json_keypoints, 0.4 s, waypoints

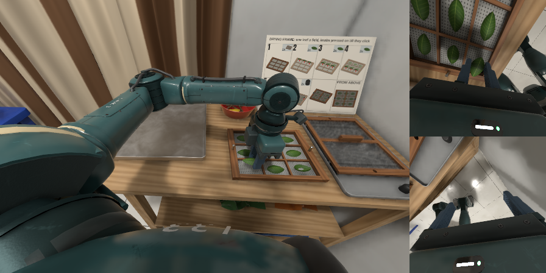R 418 -360 130, 0 0 -100, 0 -100 0, 110. L 406 65 49, -1 1 -100, -83 -56 0, 29. Base. Head 32 44. Camera 99 43 405, 61 38 -70, 53 -85 0
{"right": {"points": [418.3, -359.5, 249.7, 418.4, -294.6, 129.6, 418.2, -424.6, 129.7]}, "left": {"points": [406.9, 63.9, 169.5, 385.5, 50.8, 49.6, 426.2, 78.3, 49.3]}, "base": [0.0, 0.0, 0.000], "head": [0.558, 0.769]}

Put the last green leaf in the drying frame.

{"right": {"points": [418.3, -359.6, 249.7, 418.4, -294.6, 129.7, 418.2, -424.6, 129.7]}, "left": {"points": [407.4, 65.3, 148.1, 386.9, 52.7, 28.2, 425.9, 79.2, 28.0]}, "base": [0.0, -0.1, 0.000], "head": [0.555, 0.769]}
